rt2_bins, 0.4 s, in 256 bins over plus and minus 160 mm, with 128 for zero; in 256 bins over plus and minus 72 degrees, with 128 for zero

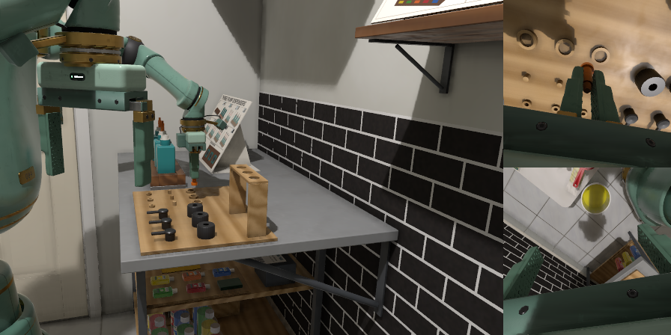R 386 -315 257, -1 0 -100, -94 34 1, 110. L 449 311 91, 2 0 -100, 26 -97 1, 11. Base. Camera 536 -784 375, 6 97 -23, 100 -6 3

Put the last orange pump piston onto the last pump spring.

0 128 128 128 128 128 128 0 99 182 168 128 128 128 255 128 128 128
